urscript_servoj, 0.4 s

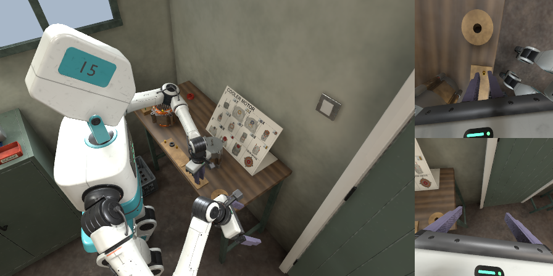R joints 34 57 -19 131 -128 95 41, 490 -297 1021, 61 3 -79, 4 -100 0, 128. L joints 80 22 -100 102 -102 79 27, 400 54 830, 0 1 -100, -82 -57 0, 24. Torso joints 382. Camera 243 -632 1891, 19 65 -73, 96 -28 0
servoj([0.5894, 0.9915, -0.3273, 2.2829, -2.2366, 1.6613, 0.7186]) # right
rq_move(0) # right
servoj([1.4023, 0.3847, -1.7519, 1.7785, -1.7776, 1.3738, 0.4654]) # left
rq_move(207) # left
set_torso([0.382])

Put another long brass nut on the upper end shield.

servoj([1.3898, 0.3822, -1.7591, 1.7705, -1.7921, 1.3627, 0.4697]) # left
